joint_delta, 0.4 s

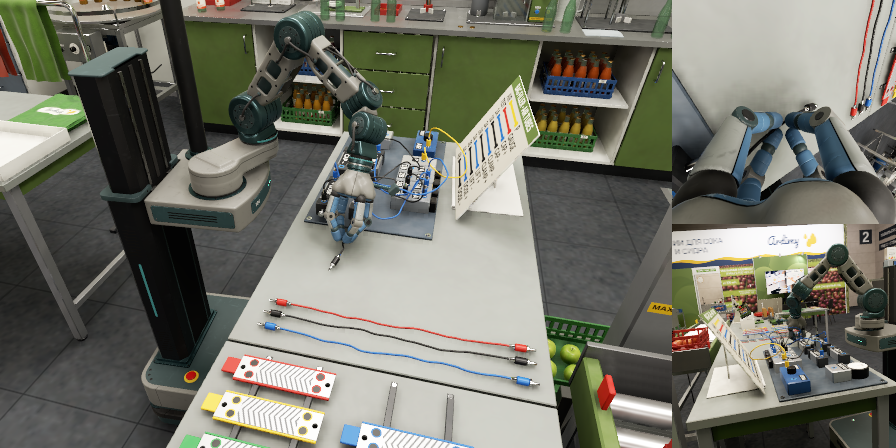R joints -61 79 28 111 38 33 109, 435 -139 889, -14 -49 -86, -84 -40 36, 13, tips 0 -16 157, 15 0 158, 0 16 159, -16 0 158. Torso joints 568. Base. Camera 572 -1043 1584, -14 80 -59, 99 17 -1

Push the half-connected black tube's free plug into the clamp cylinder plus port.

R500499500500503500499513t500491500i509500500m500508499r492500499 B500500500
